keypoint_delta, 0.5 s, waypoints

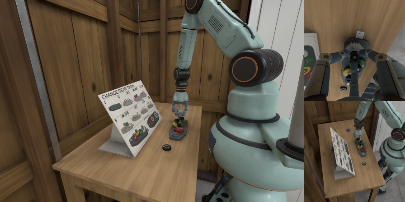R 170 341 829, 0 100 0, 78 0 -63, 29, tips 0 -22 146, 19 11 147, -19 11 147. Base. Camera 404, -1 29 96, 100 2 0

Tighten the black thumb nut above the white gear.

R500500500497500452502500549t500499500i500500500m501499500 B500499500
